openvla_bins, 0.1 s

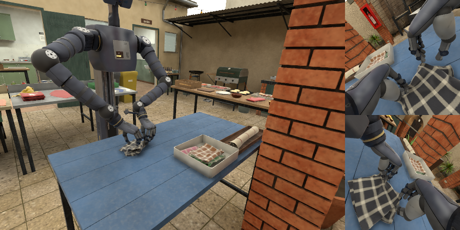R -217 148 947, 1 92 39, 98 -8 16, 25, tips 15 28 124, 21 67 125, 4 69 125, -13 70 121, -28 72 109. L -156 153 1047, -4 99 13, -75 -12 66, 0, tips 16 -36 125, 21 -50 126, 9 -51 127, -13 -47 121, -27 -49 109. Base. Camera 529, 4 -95 -32

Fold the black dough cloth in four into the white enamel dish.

126 130 129 126 120 124 77 128 128 128 128 128 128 128 128 128 128 128 128 128 128 128 128 128 128 128 128 128 0 128 128 128 128 128 128 128 128 128 128 128 128 128 128 128 128 128 128
